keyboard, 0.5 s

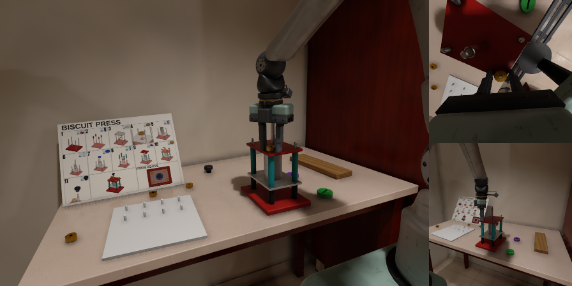R 149 193 682, 0 100 0, 77 0 -64, 36. Base. Camera 387, -1 24 97, 100 6 0

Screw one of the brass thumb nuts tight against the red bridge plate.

> x36
